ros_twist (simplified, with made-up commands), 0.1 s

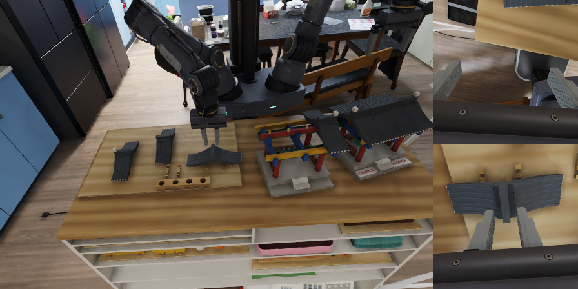R 452 -247 102, 0 0 -100, -15 -99 0, 28. L 340 371 287, 0 0 -100, 0 -100 0, 110. Base. Camera 1066 -274 650, -73 5 -68, 14 99 -8

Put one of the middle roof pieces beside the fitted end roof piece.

right_twist: {linear: {x: 0.009, y: 0.002, z: -0.066}, angular: {x: 0.00, y: 0.00, z: 0.00}}
right_gripper: {position: 0.028}
left_twist: {linear: {x: 0.000, y: 0.000, z: 0.000}, angular: {x: 0.00, y: 0.00, z: 0.00}}
left_gripper: {position: 0.110}
cmd_vel: {linear: {x: 0.000, y: 0.000}, angular: {z: 0.00}}
